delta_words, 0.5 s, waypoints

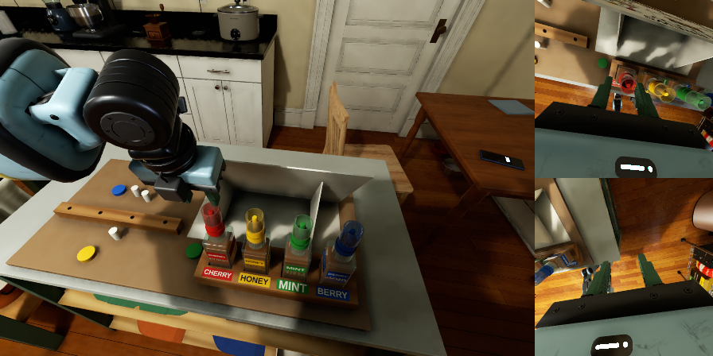R 438 253 203, 0 100 0, 99 0 -16, 49. L -117 303 256, 4 97 25, 99 0 -14, 40. Base. Head -1 45. Camera 575, 0 71 71, 100 0 0

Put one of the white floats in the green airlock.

R left 1 L left 164 down 56 away 58 tipnear 7 ccw 13 B500500500
